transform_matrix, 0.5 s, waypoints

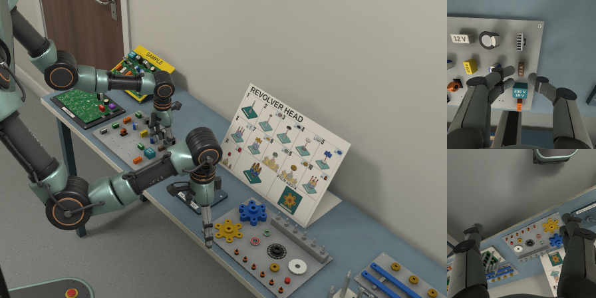R 509 -359 243, 0 0 -100, 0 100 0, 126, tips 0 -75 146, 12 74 147, -12 74 147. L 535 209 47, -2 4 -100, 42 -91 -4, 22, tips 0 20 146, 12 -19 147, -12 -19 147. Base. Camera 229 -1244 1245, 27 72 -64, 95 -30 6
right matrix: -1.000 0.000 -0.002 0.509 0.000 1.000 0.002 -0.359 0.002 0.002 -1.000 0.243; gripper: 0.126; thumb: 0.000 -0.075 0.146; index: 0.012 0.074 0.147; middle: -0.012 0.074 0.147
left matrix: 0.906 0.423 -0.024 0.535 0.424 -0.905 0.038 0.209 -0.005 -0.045 -0.999 0.047; gripper: 0.022; thumb: 0.000 0.020 0.146; index: 0.012 -0.019 0.147; middle: -0.012 -0.019 0.147
base: 0.000 0.000 0.000

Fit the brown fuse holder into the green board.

right matrix: -1.000 0.000 -0.001 0.509 0.000 1.000 0.001 -0.359 0.001 0.001 -1.000 0.243
left matrix: 0.904 0.427 -0.020 0.535 0.427 -0.904 0.037 0.209 -0.002 -0.042 -0.999 0.044; gripper: 0.021; thumb: 0.000 0.019 0.146; index: 0.012 -0.018 0.147
base: 0.000 0.000 -0.001
